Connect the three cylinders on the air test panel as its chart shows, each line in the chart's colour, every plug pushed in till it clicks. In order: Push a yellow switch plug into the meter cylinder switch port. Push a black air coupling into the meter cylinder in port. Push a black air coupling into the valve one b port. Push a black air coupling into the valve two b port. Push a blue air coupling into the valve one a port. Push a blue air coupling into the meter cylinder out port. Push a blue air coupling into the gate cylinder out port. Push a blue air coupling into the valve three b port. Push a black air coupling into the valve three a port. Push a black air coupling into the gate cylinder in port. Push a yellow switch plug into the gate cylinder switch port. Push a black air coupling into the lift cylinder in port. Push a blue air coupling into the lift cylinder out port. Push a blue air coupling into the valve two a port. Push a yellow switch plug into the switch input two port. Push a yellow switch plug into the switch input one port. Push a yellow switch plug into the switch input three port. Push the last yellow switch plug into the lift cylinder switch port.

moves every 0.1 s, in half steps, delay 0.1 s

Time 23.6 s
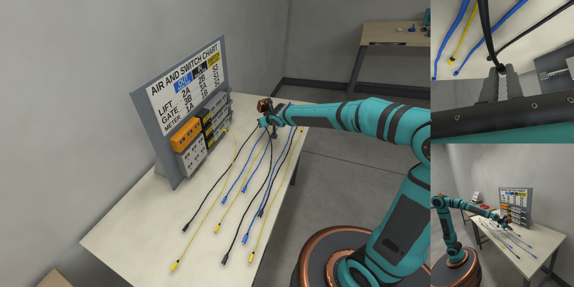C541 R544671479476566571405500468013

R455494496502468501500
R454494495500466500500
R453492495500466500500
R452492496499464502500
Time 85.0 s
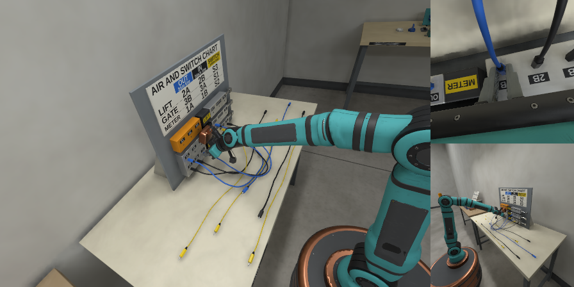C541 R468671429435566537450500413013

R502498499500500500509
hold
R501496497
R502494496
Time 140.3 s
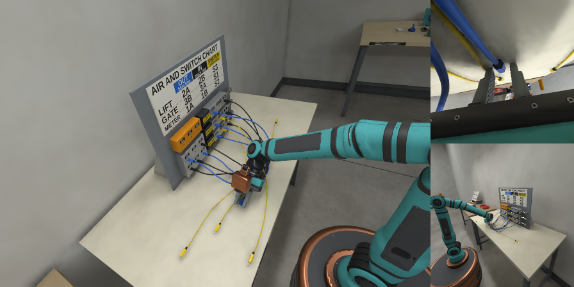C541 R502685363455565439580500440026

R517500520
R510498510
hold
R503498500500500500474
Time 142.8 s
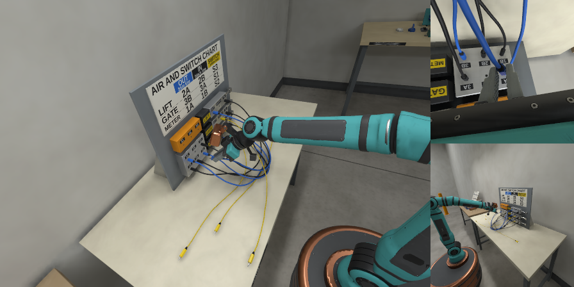C541 R481651401427566517476499403013

R443518557503538501500
R435526556503526501500
R435522545503514501500
R456510528
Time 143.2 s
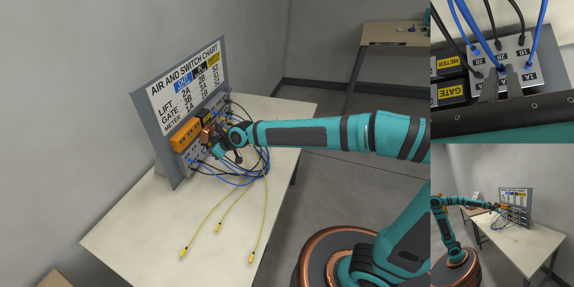C541 R471654411434566536452500412013

R479502512
R495498503500500500500
hold
hold
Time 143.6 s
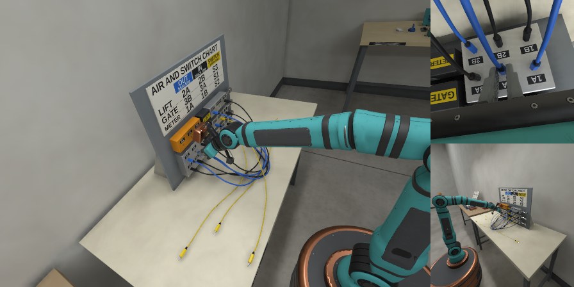C541 R465656415434565538450500413013

hold
R500498500
R497498502
R493498504
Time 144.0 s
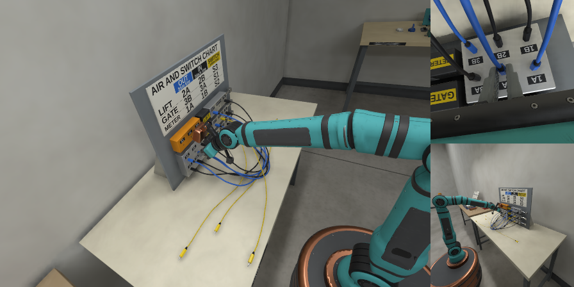C541 R465656415435566538450500413013

R491498505
R491498505
R491498505
R490498506
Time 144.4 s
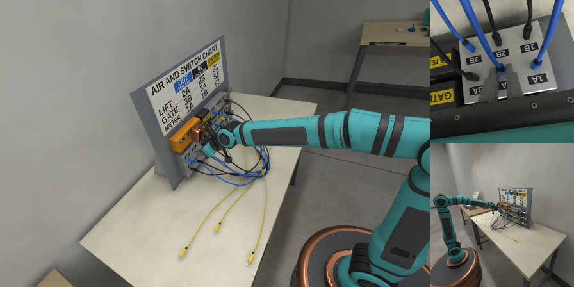C541 R463656416435566537450500413013

R490498506
R488498507
R486498508
R486498508
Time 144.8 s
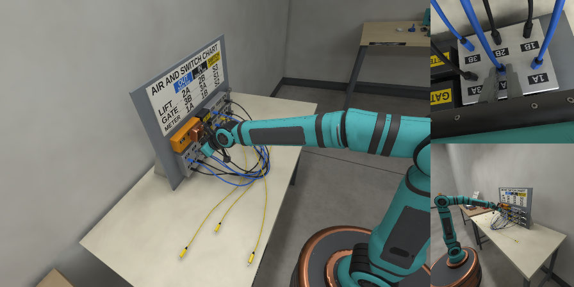C541 R462656417435566537450500413013

hold
R502498499
hold
hold
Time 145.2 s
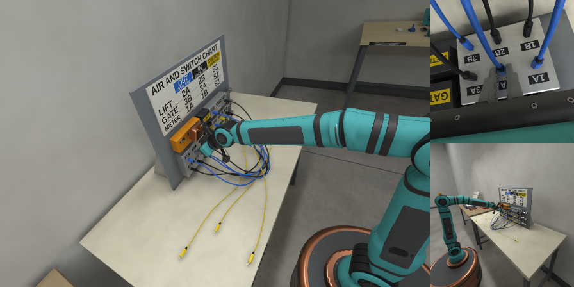C541 R461656417435566537450500413013

hold
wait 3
R502498499500500500514
R502498499500500500508
hold
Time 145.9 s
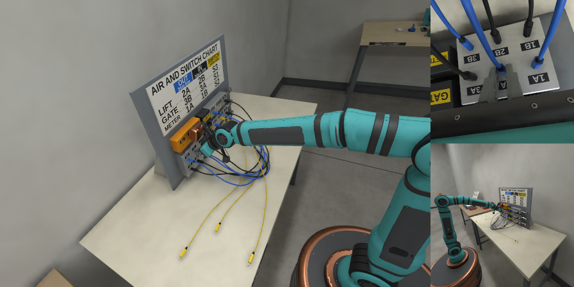C541 R461656417435566537450500413022

R502496499
R505494497
R517480490
R533466477
R547450453501490502500
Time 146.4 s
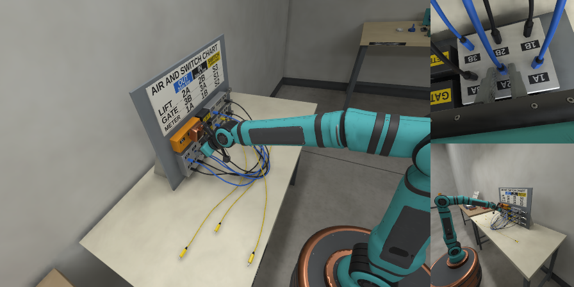C541 R462655417435566537450500413021

R549450425500480500500
R527472405500464500500
R499504391500450500500
R478526388500442500500
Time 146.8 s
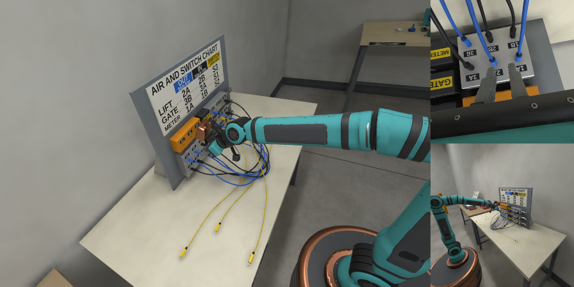C541 R470647405431566530460500408021

R472534385500440500500
R471534386498438500500
R472534385498438500500
R472534387498438500500
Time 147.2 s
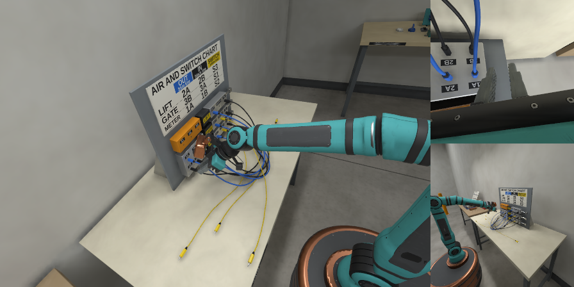C541 R465653384425566503496501400021

R475534386498440500500
R475534387498438500500
R477536389498438500500
R477534387497438501500
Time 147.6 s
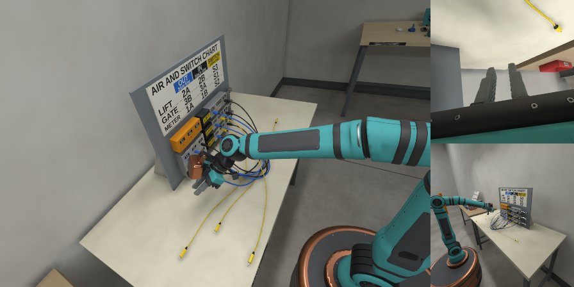C541 R460660363429566475534501406021

R478536389497440501500
R482534391498440499500
R483534398498444499500
R485526414499452499500
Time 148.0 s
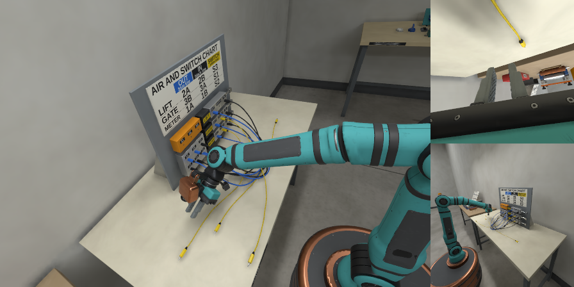C541 R456666343444566450567501426021

R488520434497462500500
R495512463
R498504484498490501500
hold
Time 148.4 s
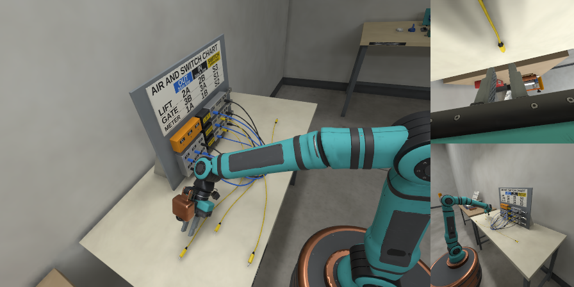C541 R454671330458566437583500444021

hold
hold
R493510486
R483524470502498499500
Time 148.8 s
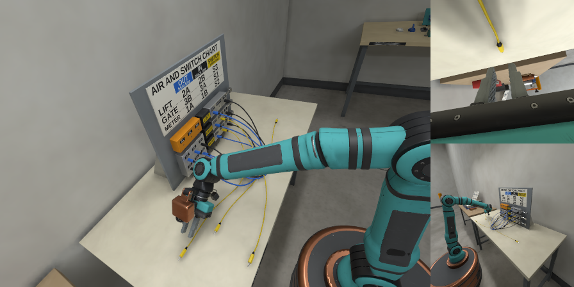C541 R454671330458565437584500445021

R474536457
R473540455
R480536465
R488532477
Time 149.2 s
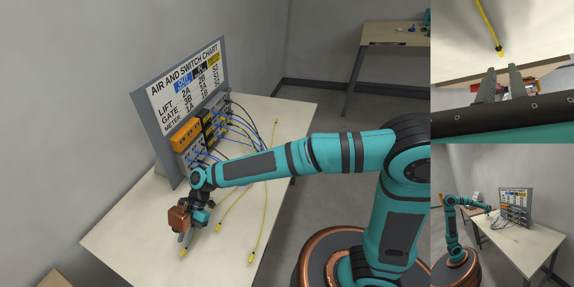C541 R449677323460566437584500446021

R494528490
R498524494
R501520497
R501516497
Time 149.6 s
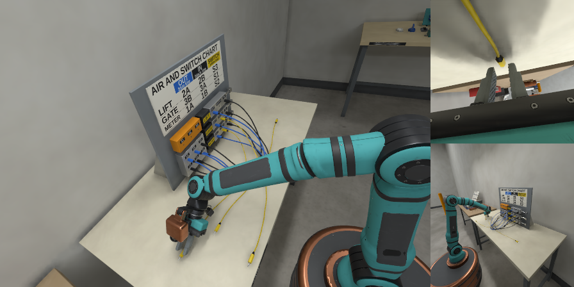C541 R447683320459566437584500446021

R502510499
R502504499500498500500
hold
R500498500500500500478
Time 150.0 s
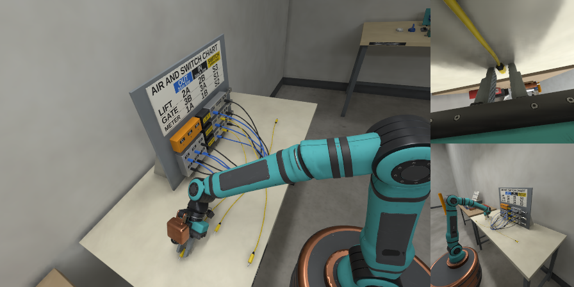C541 R447685320460566437584500446021

hold
hold
hold
hold
hold
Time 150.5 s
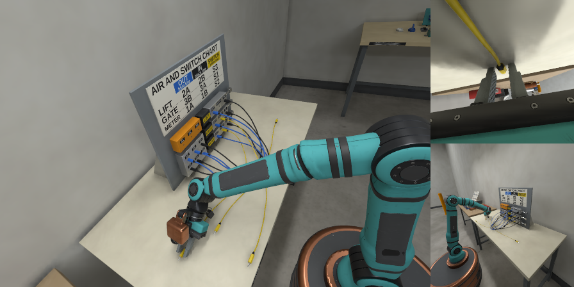C541 R447685320460566437584500446013

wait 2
R503494501
R504472502
R505444511500504500500
R513418535500518500500
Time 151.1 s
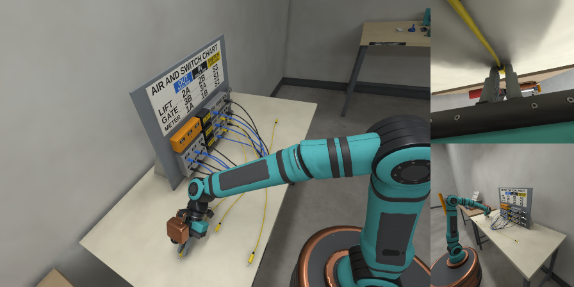C541 R447684320460566437584500446011

R520406564500534500500
R529412594500548500500
R533424614501558502500
R538434623501562501500
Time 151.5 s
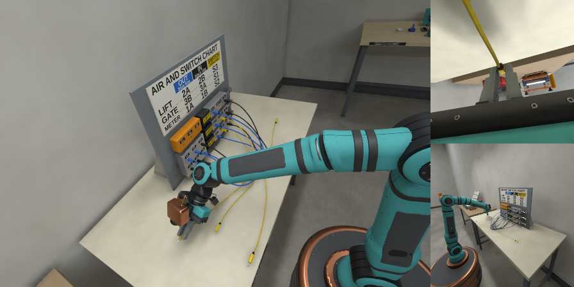C541 R450669330449566445573499432011

R540436627501564501500
R540438628502564501500
R540438630502566501500
R541438631502566501500
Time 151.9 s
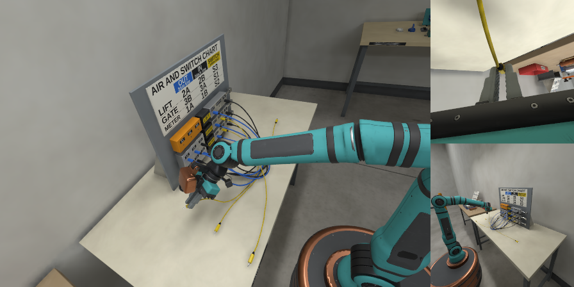C541 R457657353431566468541499409011

R545436631502566501500
R546436631502566498500
R547436630502566498500
R546436631502566500500
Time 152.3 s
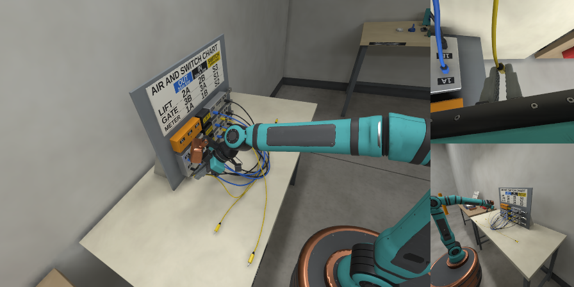C541 R465646378425566498501499400011

R544438629502564500500
R522450624502556500500
R497464616502546499500
R469486590502530499500
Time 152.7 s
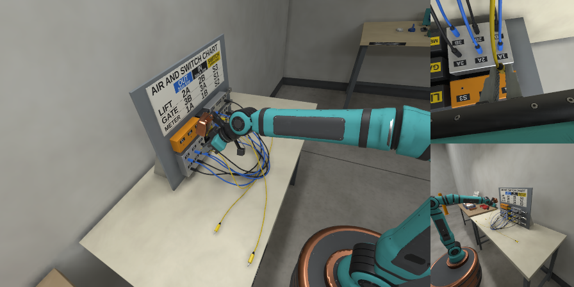C541 R472635401430566527463499407011

R456498561503516501500
R464504531
hold
hold
